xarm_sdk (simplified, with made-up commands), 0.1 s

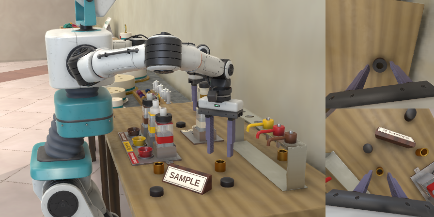R 437 -305 885, 0 0 -100, -70 71 0, 56. L 602 355 851, 0 0 -100, 97 26 0, 76. Base. Camera -24 -1520 1364, 22 94 -25, 97 -23 -3
right.set_servo_cartesian([436.8, -305.0, 884.6, -179.9, -0.1, -135.6])
right.set_gripper_position(369)
left.set_servo_cartesian([601.9, 354.6, 851.1, 180.0, 0.2, 104.8])
left.set_gripper_position(505)
base.move(0.0, 0.0, 0.0)

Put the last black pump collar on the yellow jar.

right.set_servo_cartesian([436.7, -305.1, 884.7, -179.9, 0.0, -135.6])
left.set_servo_cartesian([601.9, 354.6, 836.1, 179.9, 0.2, 104.8])
base.move(-0.1, 0.0, 0.0)
